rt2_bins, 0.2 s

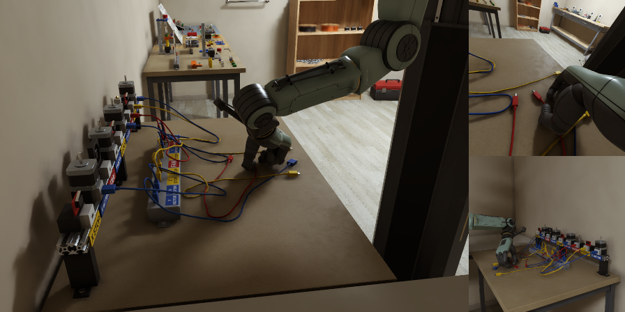R 384 -155 -2, 11 -32 -94, -95 -31 0, 7, tips 22 38 129, 24 76 130, 8 53 90, -13 48 80. Base. Camera 834 571 434, -42 -80 -43, -88 47 -1

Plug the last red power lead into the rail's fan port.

0 128 128 130 128 128 128 238 128 128 128 128 128 128 128 128 128 128 128 128 128 128 128
